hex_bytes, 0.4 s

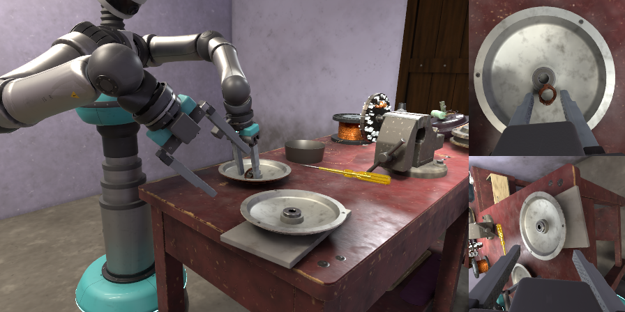R -14 172 543, 62 70 34, -62 71 -33, 80. L 37 287 876, 15 97 19, 79 0 -62, 40. Camera 313, 0 27 96, 100 0 0

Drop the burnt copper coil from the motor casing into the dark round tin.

8008008008008008000007FE801804800800800B8C
